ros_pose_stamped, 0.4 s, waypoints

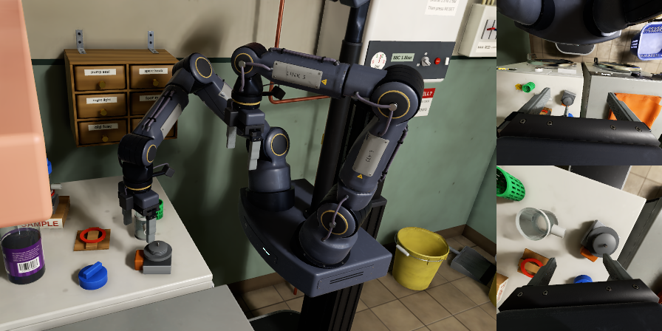R 514 -33 95, 0 0 -100, -36 93 0, 90. L 290 61 328, 0 0 -100, 0 100 0, 110. Base. Camera 723 897 765, -43 -79 -44, -90 43 10
right_pose: {position: {x: 0.5141, y: -0.0330, z: 0.0955}, orientation: {x: 0.183, y: -0.983, z: 0.000, w: 0.001}}
right_gripper: {position: 0.0903}
left_pose: {position: {x: 0.2902, y: 0.0609, z: 0.3278}, orientation: {x: 0.000, y: -1.000, z: 0.000, w: 0.001}}
left_gripper: {position: 0.1100}
base: {forward: 0.0000, left: 0.0000, turn_left: 0.000}

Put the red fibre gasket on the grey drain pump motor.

right_pose: {position: {x: 0.5809, y: -0.1108, z: 0.0923}, orientation: {x: 0.493, y: -0.870, z: 0.001, w: -0.001}}
left_pose: {position: {x: 0.2902, y: 0.0609, z: 0.3281}, orientation: {x: 0.000, y: -1.000, z: -0.001, w: 0.000}}
base: {forward: -0.0002, left: 0.0001, turn_left: 0.000}
